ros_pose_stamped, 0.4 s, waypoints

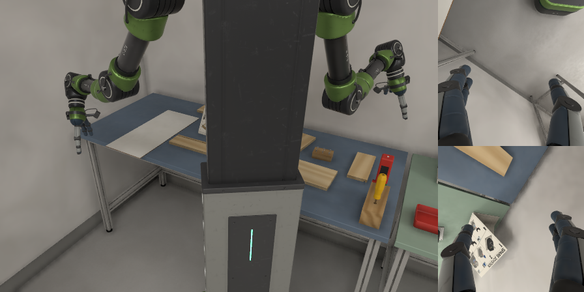R 427 -688 333, 35 -39 -85, 93 8 35, 126, tips 0 -75 146, 12 74 147, -12 74 147. L 442 593 206, 0 0 -100, -100 0 0, 126, tips 0 75 145, 12 -74 147, -12 -74 147. Base. Camera -842 131 905, 86 -6 -50, -7 -100 -1
right_pose: {position: {x: 0.4274, y: -0.6881, z: 0.3331}, orientation: {x: 0.680, y: 0.680, z: -0.014, w: 0.273}}
right_gripper: {position: 0.1261}
right_thumb: {thumb_x: 0.0000, thumb_y: -0.0749, thumb_z: 0.1456}
right_index: {index_x: 0.0115, index_y: 0.0737, index_z: 0.1467}
right_middle: {middle_x: -0.0115, middle_y: 0.0737, middle_z: 0.1467}
left_pose: {position: {x: 0.4421, y: 0.5926, z: 0.2063}, orientation: {x: 0.707, y: -0.707, z: 0.000, w: 0.000}}
left_gripper: {position: 0.1261}
left_thumb: {thumb_x: 0.0000, thumb_y: 0.0752, thumb_z: 0.1454}
left_index: {index_x: 0.0115, index_y: -0.0741, index_z: 0.1465}
left_middle: {middle_x: -0.0115, middle_y: -0.0741, middle_z: 0.1465}
base: {forward: 0.0000, left: 0.0000, turn_left: 0.000}

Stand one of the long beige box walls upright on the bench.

right_pose: {position: {x: 0.4276, y: -0.6885, z: 0.3330}, orientation: {x: 0.680, y: 0.680, z: -0.014, w: 0.273}}
right_index: {index_x: 0.0115, index_y: 0.0736, index_z: 0.1468}
right_middle: {middle_x: -0.0115, middle_y: 0.0736, middle_z: 0.1468}
left_pose: {position: {x: 0.4421, y: 0.5930, z: 0.2055}, orientation: {x: 0.707, y: -0.707, z: 0.000, w: 0.000}}
base: {forward: 0.0739, left: 0.0875, turn_left: -0.194}
